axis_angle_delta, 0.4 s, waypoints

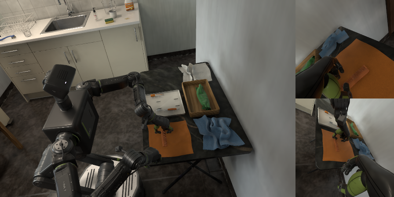R 429 -228 119, 0 0 -100, 58 81 0, 28, tips 15 25 125, 24 68 126, 6 68 125, -10 40 66, -21 39 59. L 498 14 35, 0 0 -100, -100 9 0, 17, tips 17 -25 106, 17 -69 107, 6 -44 74, -10 -40 66, -21 -39 59. Base. Camera 546 -771 1029, -10 74 -66, 99 0 -15

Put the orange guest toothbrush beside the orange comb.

right position: 0.0 0.0 0.0; gripper: 2.8; thumb: 0.0 0.0 0.0; index: 0.0 0.0 0.0; middle: 0.0 0.0 0.0; ring: 0.0 0.0 0.0; little: 0.1 0.0 0.0
left position: 1.7 8.0 2.3; rotation: 0.01 0.02 -1.00 27.6; thumb: 0.0 -0.1 0.0; index: 0.0 0.1 0.1; middle: 0.0 0.0 0.0; ring: 0.0 0.0 0.1; little: 0.0 -0.1 0.0
base: 0.0 0.0 0.0
